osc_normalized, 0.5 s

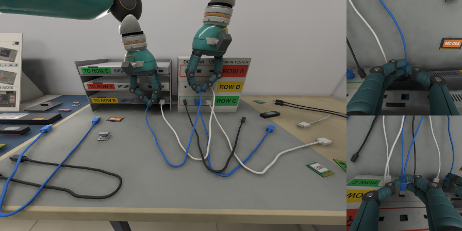R 540 -80 108, 9 11 -99, -15 98 10, 7, tips 0 -14 145, 12 9 146, -12 11 147. L 551 79 61, 10 -11 -99, 21 97 -9, 0, tips 0 10 142, 12 -4 145, -12 -7 147. Base. Head 0 29. Camera 192 0 199, 88 0 -48, 0 -100 0

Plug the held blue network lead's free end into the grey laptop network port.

[0.000, 0.000, 0.000, 0.000, 0.000, 0.000, 1.00, 0.000, 0.000, 0.000, 0.000, 0.000, 0.000, 0.000, 0.000, 0.000, 0.044, -0.002, -0.003, 0.000, 0.000, 0.000, 1.00, 0.000, 0.076, 0.063, 0.000, -0.060, 0.042, 0.000, -0.055, 0.040, 0.000, 0.000, 0.000, 0.000, 0.000]
